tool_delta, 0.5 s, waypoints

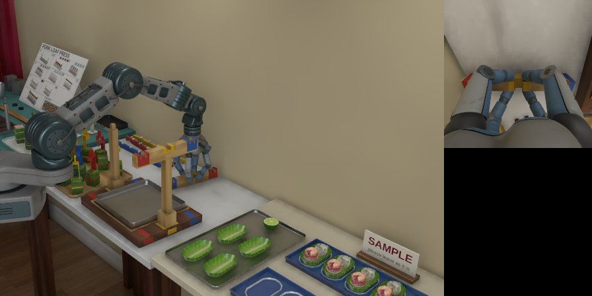R -78 845 1732, 0 100 0, -98 0 18, 30, tips 0 -23 157, 23 0 157, 0 26 157, -26 0 157. Base. Camera 879, 1 39 92, 100 -3 0

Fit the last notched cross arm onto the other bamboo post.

R505508424500500520485t500516492i477500488m500477488r524500487 B500500500
